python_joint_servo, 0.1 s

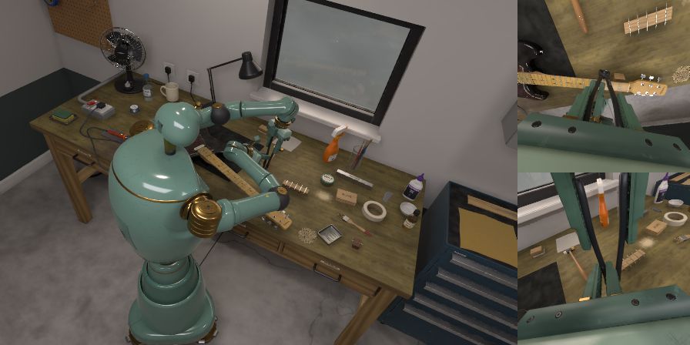R joints 83 8 -86 108 63 -127 130, 529 26 206, 88 -2 -48, 2 -100 8, 9. L joints 106 -8 -83 31 156 -145 99, 548 13 259, -21 1 -98, -1 -100 0, 45. Torso joints 367. Base. Camera -282 -833 1225, 49 53 -69, 80 -58 12
right.servo_j([1.456, 0.142, -1.498, 1.885, 1.094, -2.222, 2.264])
right.gripper.move(0.009)
left.servo_j([1.850, -0.141, -1.447, 0.535, 2.722, -2.524, 1.726])
left.gripper.move(0.045)
torso.move(0.367)
base.move(0.000, 0.000, 0.000)

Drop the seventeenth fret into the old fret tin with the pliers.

right.servo_j([1.454, 0.139, -1.500, 1.884, 1.100, -2.225, 2.264])
right.gripper.move(0.000)
left.servo_j([1.854, -0.143, -1.449, 0.530, 2.724, -2.531, 1.728])
left.gripper.move(0.033)
base.move(0.021, -0.044, -0.029)
